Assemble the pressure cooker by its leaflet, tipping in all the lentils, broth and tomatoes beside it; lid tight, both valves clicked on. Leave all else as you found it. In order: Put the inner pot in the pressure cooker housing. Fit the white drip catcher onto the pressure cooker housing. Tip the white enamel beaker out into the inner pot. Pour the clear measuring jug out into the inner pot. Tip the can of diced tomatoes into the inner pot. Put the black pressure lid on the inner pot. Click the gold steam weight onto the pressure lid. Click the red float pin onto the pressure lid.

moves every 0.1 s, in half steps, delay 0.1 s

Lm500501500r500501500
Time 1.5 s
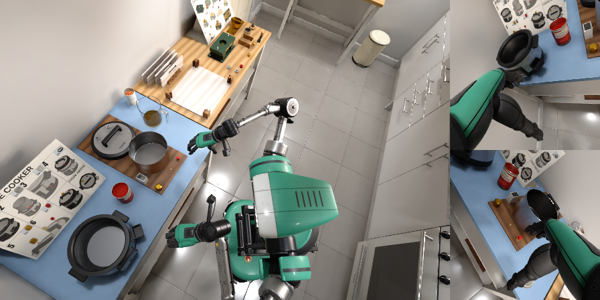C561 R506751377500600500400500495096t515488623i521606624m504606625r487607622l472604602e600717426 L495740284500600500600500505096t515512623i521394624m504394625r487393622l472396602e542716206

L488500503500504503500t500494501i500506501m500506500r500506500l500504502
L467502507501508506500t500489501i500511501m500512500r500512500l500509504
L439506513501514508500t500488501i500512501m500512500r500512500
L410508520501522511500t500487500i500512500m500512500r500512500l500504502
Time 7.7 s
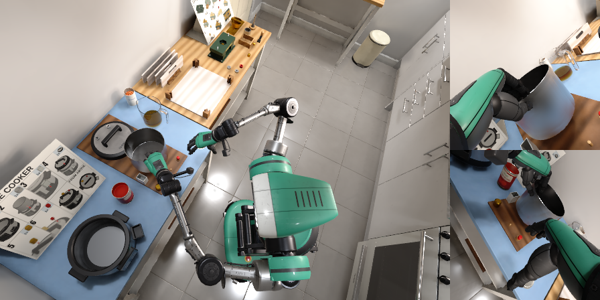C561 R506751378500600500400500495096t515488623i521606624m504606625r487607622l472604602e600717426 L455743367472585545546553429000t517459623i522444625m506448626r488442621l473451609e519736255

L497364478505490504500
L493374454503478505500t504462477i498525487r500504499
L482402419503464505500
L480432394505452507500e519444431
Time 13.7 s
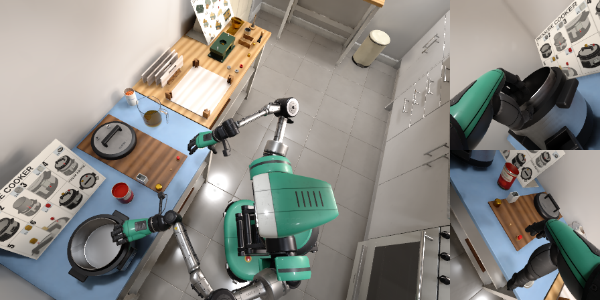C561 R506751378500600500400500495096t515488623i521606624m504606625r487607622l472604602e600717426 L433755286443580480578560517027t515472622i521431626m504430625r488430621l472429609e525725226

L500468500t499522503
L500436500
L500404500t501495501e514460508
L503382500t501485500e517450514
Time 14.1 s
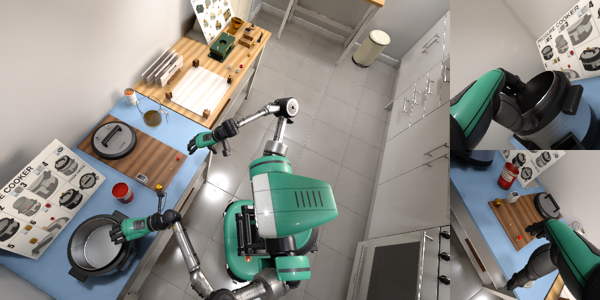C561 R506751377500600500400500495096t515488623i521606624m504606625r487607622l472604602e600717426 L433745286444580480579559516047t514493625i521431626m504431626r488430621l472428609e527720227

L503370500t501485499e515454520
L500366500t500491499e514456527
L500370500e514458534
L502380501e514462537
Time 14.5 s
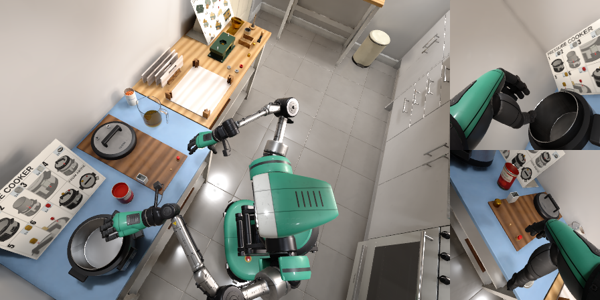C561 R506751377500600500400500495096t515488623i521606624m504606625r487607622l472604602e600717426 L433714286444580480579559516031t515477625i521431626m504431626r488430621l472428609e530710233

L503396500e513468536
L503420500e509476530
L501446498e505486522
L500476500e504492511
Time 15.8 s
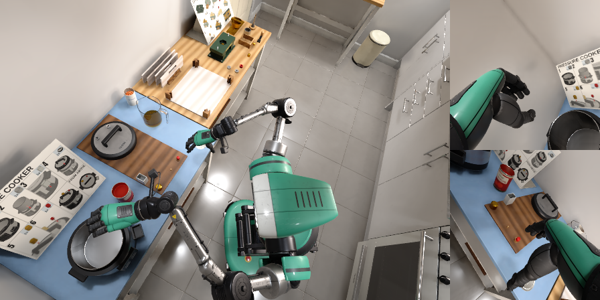C561 R501750380497600494400497500096t515488623i521606624m504606625r487607622l472604602e597722428 L433695286444580480579559516030t515476625i521431626m504431626r488430621l472428609e533704240

R449498528478516505500e458554523
R439506528476518504500e450562521
R429514525476520504500e438566517
R421524519476520501500e424570511
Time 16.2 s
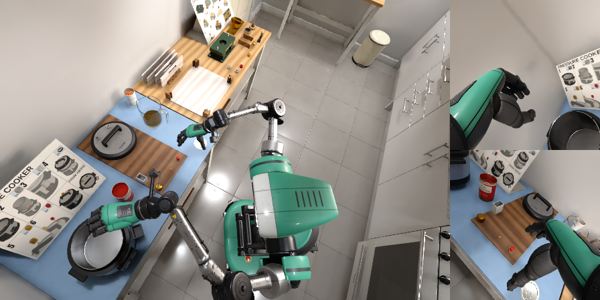C561 R488751386492597477401495514096t515488623i521606624m504606625r487607622l472604602e586735433 L433696286444580480579559516030t515476625i521431626m504431626r488430621l472428609e532705240

R413532510478520498500e415568504
R408540493481520495500e405564494
R405548478484520495500e400556481
R405548462489518494500e398544470
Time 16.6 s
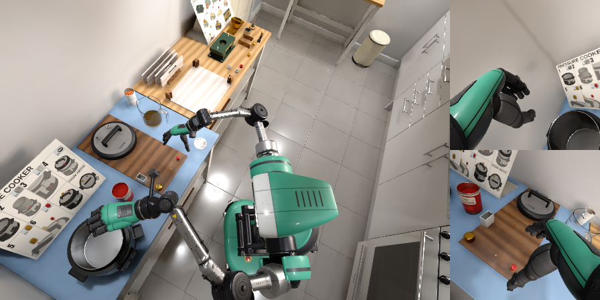C561 R469759385490593463404501529096t515488623i521606624m504606625r487607622l472604602e566749432 L433695286443580480579560516030t515476625i521431626m504431626r488430621l472428609e533704240

R409548448495514493500e400534461
R414542434499514494500e402522453
R424536429504514495500e409514448
R433530426508512499500e417506444
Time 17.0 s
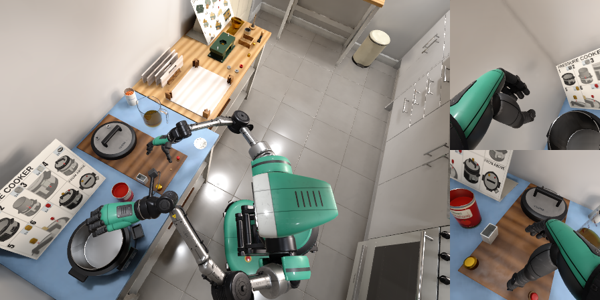C561 R450769372492592463408507538096t515488623i521606624m504606625r487607622l472604602e545754422 L433696286444580480579559516030t515476625i521431626m504431626r488430621l472428609e532705240

R442522428512510502500e430498444
R451514433512508502500e438494446
R461510443510506503500e449492452
R471506453510506503500e463492460
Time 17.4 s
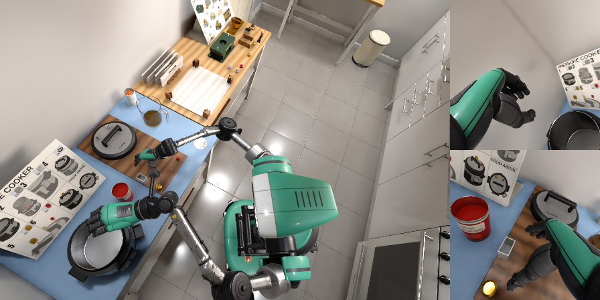C561 R439773359490595471410504544096t515488623i521606624m504606625r487607622l472604602e531754410 L433696286444580480579559516030t515476625i521431626m504431626r488430621l472428609e532705240

R479500465509504505500e475492470
R489498478506502505500
R496500492
R500500497
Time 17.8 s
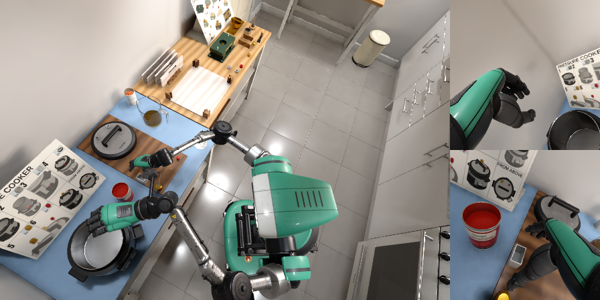C561 R435773354487596476411500546096t515488623i521606624m504606625r487607622l472604602e527752406 L433696286444580480579559516030t515476625i521431626m504431626r488430621l472428609e533705240

hold
hold
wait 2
R500498500500502500500t500503501i500497501m500497500r500497500l500498501
Rt500508501i500492501m500491500r500491500l500494503
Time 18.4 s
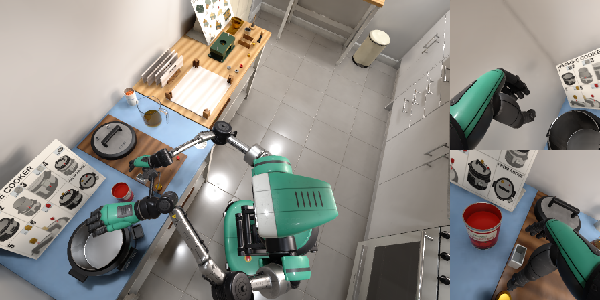C561 R435773354487596476412500547096t515489624i521604625m504605625r488605622l472603603e527753406 L433696286444580480579559516030t515476625i521431626m504431626r488430621l472428609e533705240

Rt500512501i500489501m500488500r500488500l500492504
R502498501t500506500i500495500m500490500r500490500
Rt500504500i500496500m500495500r500495500l501495502
Rt500505501m500499500
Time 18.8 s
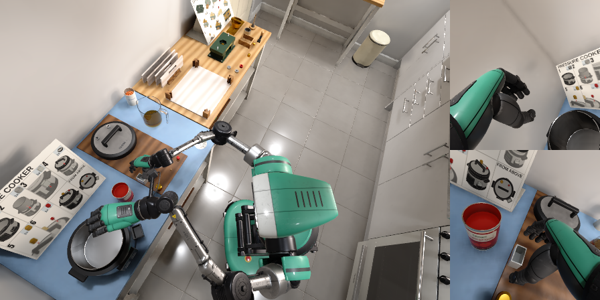C561 R435773354487596476412500547081t515498624i521595626m504593625r488593622l472596607e527752406 L433696286444580480579559516030t515476625i521431626m504431626r488430621l472428609e533705240

Rt500516501i500492501m500497500
Rt500501500i500501500m500499500
R497508500501498498500t500504500i500498500m500497500r500495500l500496502
R492528501501496498500t500497499i500499499m500496500l500489502
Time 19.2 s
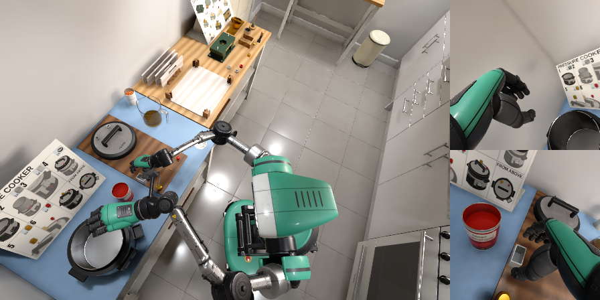C561 R435773354487596476411500546071t515506625i521592626m504592625r488592622l473593607e527753406 L433696286444580480579559516030t515476625i521431626m504431626r488430621l472428609e533705240

R490542500500496500500t500501499m500495500r500495500l500490502
R493546502t500501500i500496500m500495500r500495500
R499536502502498501500t500504500i500495500m500495500r500495500l500496500
Rt500504500i500495500m500495500r500495500l500496500
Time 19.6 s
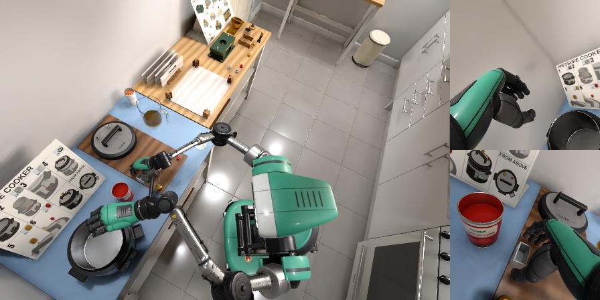C561 R434783354488596476410500544063t515508625i521587625m504585625r488585622l473583609e528756406 L433696286444580480579559516030t515476625i521431626m504431626r488430621l472428609e532705240

Ri500495500m500495500r500495500l500496500
R500498500t500504500i500495500m500495500r500495500l500496500
Rt500504500i500495500m500495500r500495500l500496500
R500500500t500504500i500495500m500495500r500495500l500496500
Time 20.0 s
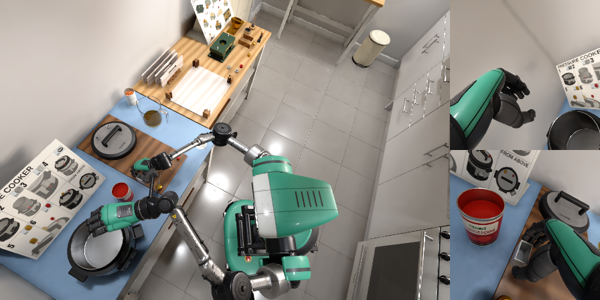C561 R434783354488596476410500544051t515513625i521580625m504578625r488578622l473576609e528756406 L433696286444580480579559516030t515476625i521431626m504431626r488430621l472428609e533705240

Rt500504500i500495500m500495500r500495500l500496500
Rt500504500i500495500m500495500r500495500l500496500
Rt500505500i500495500m500495500r500495500l500496500
Rt500505500i500495500m500495500r500495500l500496500
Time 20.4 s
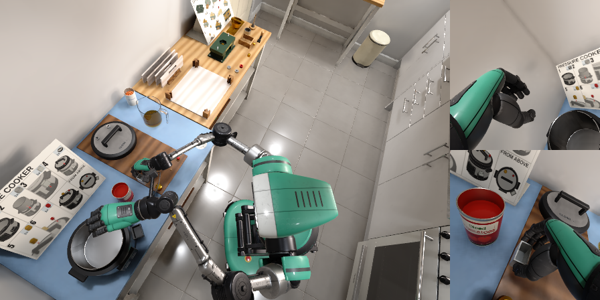C561 R434783354488596476410500544042t515517625i521574625m504573626r488573622l472572609e528756406 L433696286444580480579559516030t515476625i521431626m504431626r488430621l472428609e533705240

Rt499500500i500495500m500500499r500495500l500495500
Rt500507499i500497499m500498499l500499500
Rt501516497i500494499m500496499
Rt502525495i500490498m500494499
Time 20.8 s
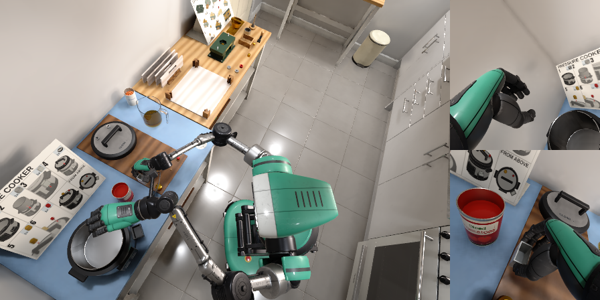C561 R434783354488596476410500544039t515518624i521573625m504573625r488568622l472569609e528756406 L433696286444580480579559516030t515476625i521431626m504431626r488430621l472428609e533705240

Ri500489497m500493498
Rt502523495i499486497m500490498r500498500l500499500
Rl500498500
R501488498
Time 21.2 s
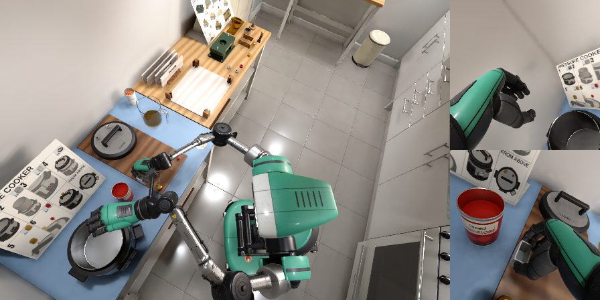C561 R434783354488596476410500544038t516519624i520573625m504573626r488566622l472568609e528756406 L433696286444580480579559516030t515476625i521431626m504431626r488430621l472428609e533705240

R501470498i500486497
R515448491
R538434474e500472503
R561426459e500468503
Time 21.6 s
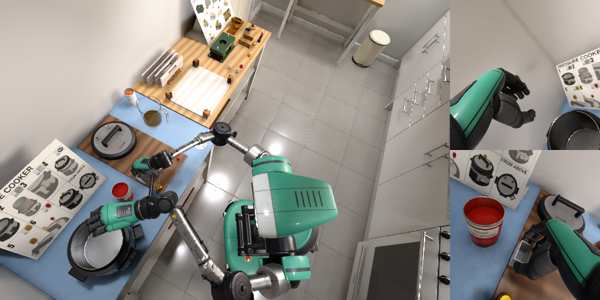C561 R437773351488596476410499544038t516519624i521573625m504573626r488566622l472568609e527753406 L433696286444580480579559516030t515476625i521431626m504431626r488430621l472428609e533704240

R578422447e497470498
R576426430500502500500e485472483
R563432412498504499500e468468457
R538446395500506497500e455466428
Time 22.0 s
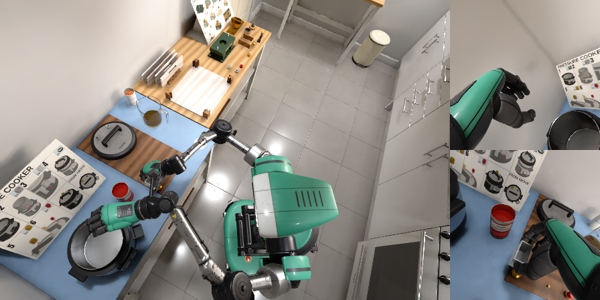C561 R453756334487596476411499546038t516519624i521573625m504573626r488566622l472568609e524746402 L433696286444580480579559516030t515476625i521431626m504431626r488430621l472428609e532705240

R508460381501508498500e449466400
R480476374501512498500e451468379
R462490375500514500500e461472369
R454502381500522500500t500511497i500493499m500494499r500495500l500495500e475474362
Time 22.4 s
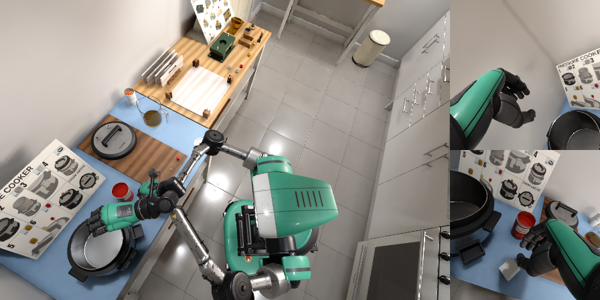C561 R449752311486596478415500553007t517540620i521560623m504564624r488566622l472568609e514739377 L433696286444580480579559516030t515476625i521431626m504431626r488430621l472428609e533705240

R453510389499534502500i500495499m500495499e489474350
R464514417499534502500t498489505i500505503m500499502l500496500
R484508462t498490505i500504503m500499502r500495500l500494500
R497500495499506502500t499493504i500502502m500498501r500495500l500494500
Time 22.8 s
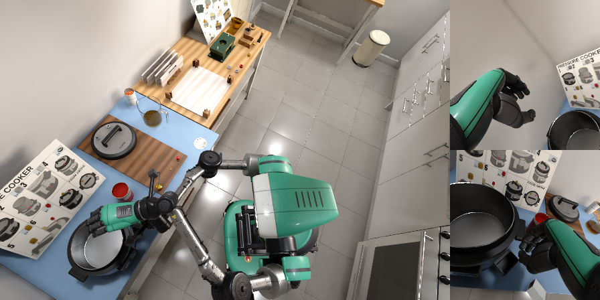C561 R441754293482596481427500569011t515535624i521561625m504560625r488559622l472560610e513736353 L433696286444580480579559517030t515476625i521431626m504431626r488430621l472428609e533704240

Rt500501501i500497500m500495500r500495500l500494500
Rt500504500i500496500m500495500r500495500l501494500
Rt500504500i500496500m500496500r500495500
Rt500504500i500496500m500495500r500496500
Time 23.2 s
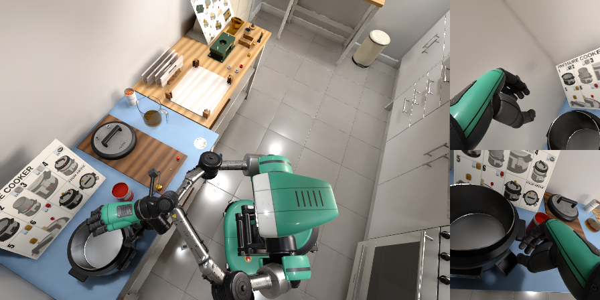C561 R441754294482596480428500569002t515538624i521557625m504555625r488553622l473553610e513736353 L433696286444580480579559516030t515476625i521431626m504431626r488430621l472428609e533704240

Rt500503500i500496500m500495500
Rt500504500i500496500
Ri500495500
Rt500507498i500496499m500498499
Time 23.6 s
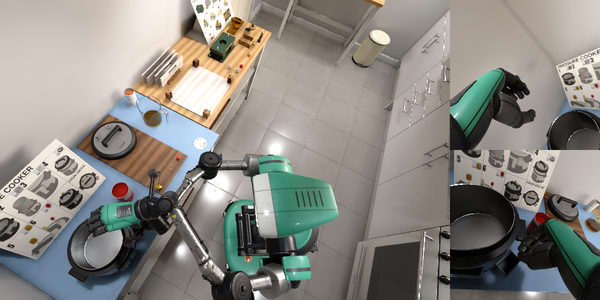C561 R441754294482596480428500569000t515541624i521553626m504550625r488551622l473553610e513736353 L433696286444580480579559516030t515476625i521431626m504431626r488430621l472428609e533704240

Rt501516494i500491497m500496498
Rt502519492i499490495m500495497
Rt501509497i499495498m500498499
Rt501501500i500498499m501500500
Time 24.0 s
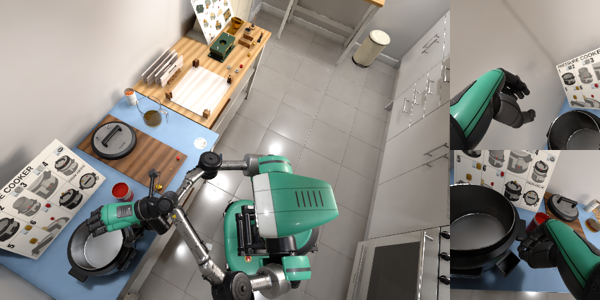C561 R441754294482596480428500569000t515545623i521553625m504549624r488551622l473553610e513736353 L433696286444580480579559516030t515476625i521431626m504431626r488430621l472428609e533704240

Ri500498499
R506498505t500499500i501500500m500502501r500502500l499502500
R517496521500496500500t499486502i501513502m499515503r499515502l497513502
R530496542500494500500t499467501i501526502m499534502r499527502l498526502e498496567
R546496565500490500500t500461500i499534500m500534500r500535500l499533499e502496597
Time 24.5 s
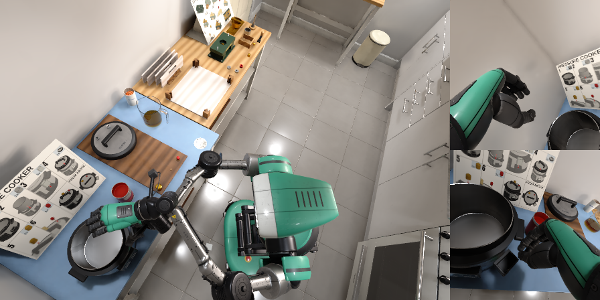C561 R445754298482596480426500568022t514529626i522566627m503566628r487566624l470566612e513736361 L433696286444580480579559516030t515476625i521431626m504431626r488430621l472428609e533705240

R556496578500488500500i499526498l502522498e509506610
R558496582500486497500m501513498r501514498l501514496e518504606
R554498574500488497500r500506499l502508497e525494597
R542496556501492498500r500503499e524492573
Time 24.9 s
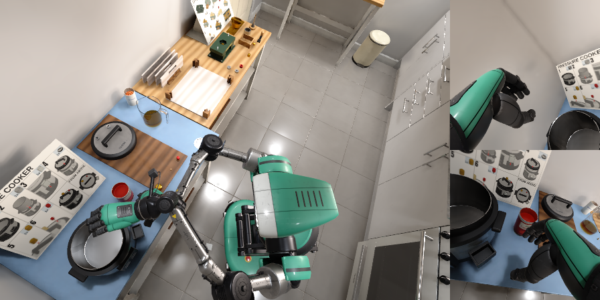C561 R456753315483596478421500561075t515502625i521591626m504591626r488591622l471592608e516736384 L433696286444580480579559516030t515476625i521431626m504431626r488430621l472428609e533704240

R527498537501494498500i500501500l501502499
R513498516
hold
Rl500499500
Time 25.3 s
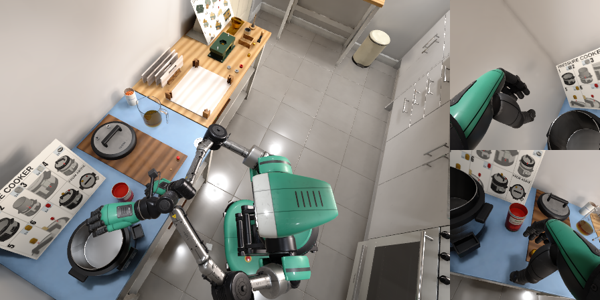C561 R460753319484596478419500559076t515501624i521592626m504593625r487593622l472594607e518736389 L433696286444580480579559516030t515476625i521431626m504431626r488430621l472428609e533705240

Rl500499501
R500498500500498497500l500499501
R503496500495496493500
R507494498492492488500l500501500
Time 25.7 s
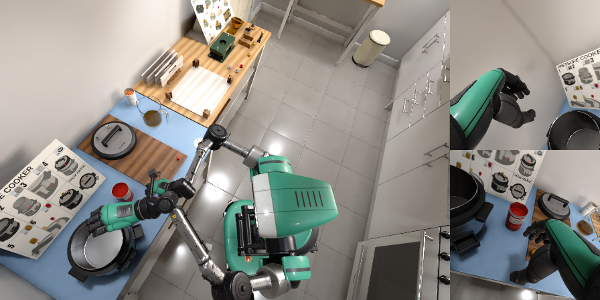C561 R460753319487596476418503557076t515501624i521592626m504593625r487593622l472593608e519736390 L433696286444580480579559516030t515476625i521431626m504431626r488430621l472428609e533705240

R508492496488488483500
R509488495483484476500
R511488496481482469500
R514486496479480468500
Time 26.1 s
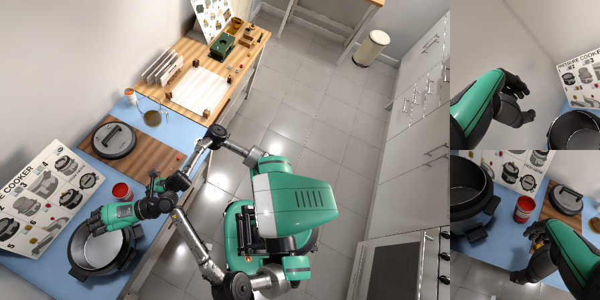C561 R464750318510592463415527544076t515501624i521592626m504593625r487593621l473593608e519737390 L433696286444580480579559516030t515476625i521431626m504431626r488430621l472428609e533705240

R512488494481482472500
R509490495485484478500
R508492496488488483500
R507494498492494488500
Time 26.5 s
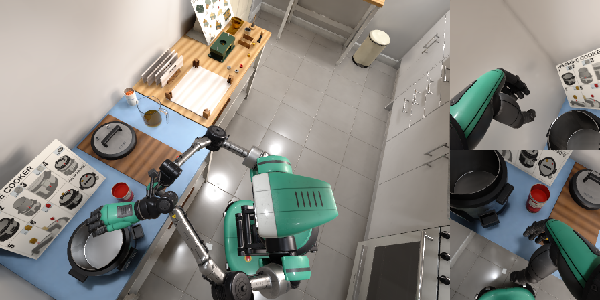C561 R466748316527585456416543532076t515501624i521592626m504593625r487593621l473593608e518739389 L433696286444580480579559516030t515476625i521431626m504431626r488430621l472428609e533705240

R503498500
hold
hold
Lt500498500i500494500m500494500r500494500l500502500
Li500484501m500486501r500483501
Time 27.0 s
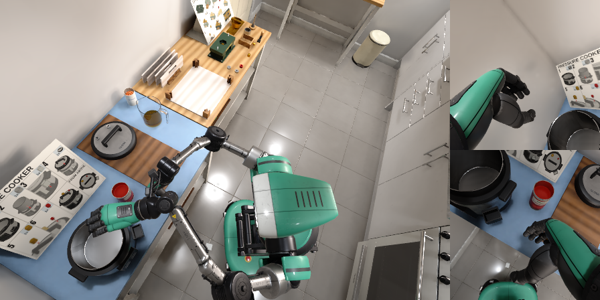C561 R466748316529584455417546531076t515501624i521592626m504593625r487593621l473593608e518739389 L433696286444580480579559516031t515476625i521429626m504429626r488429621l472429609e533705240

Li500482501m500481503r500481501
Li501481500m500481502r500481500
Li502481498m500480500r499481498
Li502481496m500480498r498481497
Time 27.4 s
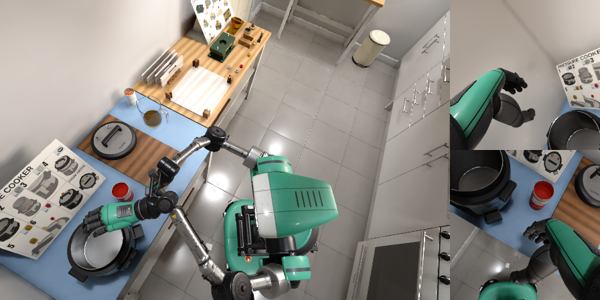C561 R466748316529584455417546531076t515501624i521592626m504593625r487593621l473593608e518739389 L433696286444580480579559516054t515474625i522405626m504405628r488404622l472430609e533705240

Li502482495m500480497r498481495
Li502484494m500480495r498482493
Li501488494m500481493r498482492
Li501493496m500485494r499486493
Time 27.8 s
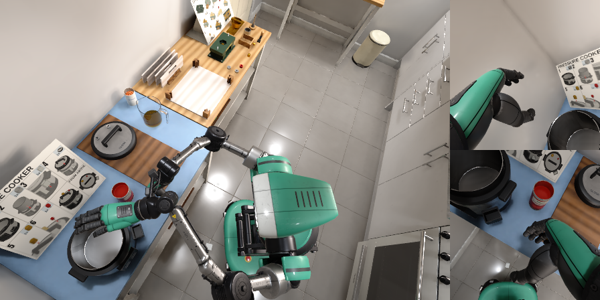C561 R466748316529584455417546531076t515501624i521592626m504593625r487593621l473593608e518739389 L433696286444580480579559516080t515474625i524383619m504376621r485376613l472430609e533705240

Li501493496r499490495
Lr500492496
Li501493496r500494496
Li500493495r500495497
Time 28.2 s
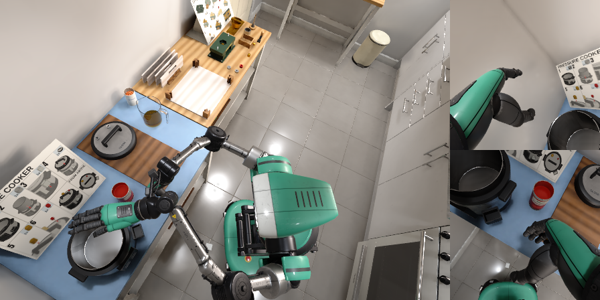C561 R466748316529584455417546531076t515501624i521592626m504593625r487593621l473593608e518739389 L433696286444580480579559516086t515474625i525376615m504370619r484366607l472430609e533705240

L502500501i500493495
L502502501i500493495
Li501493495
Li501494494
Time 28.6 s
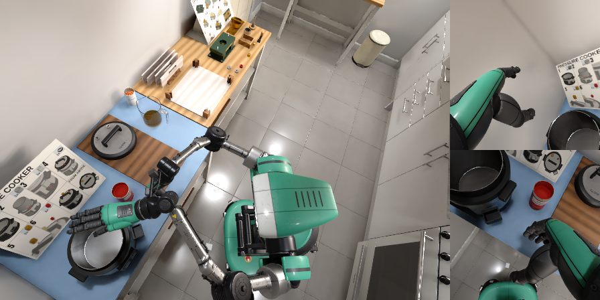C561 R466748316529584455417546531076t515501624i521592626m504593625r487593621l473593608e518739389 L433696286444580480579559516090t515474625i526368609m504370619r484363606l472430609e532705240

Li501494494
Li501494494
R500506500500498500500 L500506500i501494494e491514498
R498522499e487540490 L494524501i501494494e471552498
R496542499500500497500e475576483 L490548500500500497500i500494494e454588499
